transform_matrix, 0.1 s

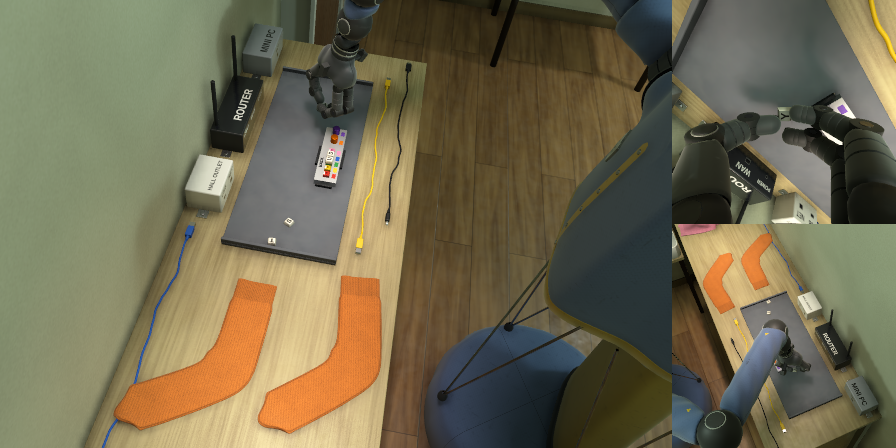R 790 -156 63, 21 2 -98, -87 45 -18, 5, tips 0 -15 159, 15 15 161, -15 9 159. Camera 315 924 1098, 21 -58 -79, -89 -44 8
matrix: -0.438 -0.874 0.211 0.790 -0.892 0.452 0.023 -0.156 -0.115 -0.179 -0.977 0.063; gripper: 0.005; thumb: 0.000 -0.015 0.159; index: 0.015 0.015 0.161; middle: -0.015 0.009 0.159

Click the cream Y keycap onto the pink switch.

matrix: -0.170 -0.966 0.195 0.757 -0.984 0.179 0.026 -0.112 -0.060 -0.187 -0.980 0.062; gripper: 0.000; thumb: 0.000 -0.012 0.157; index: 0.015 0.011 0.159
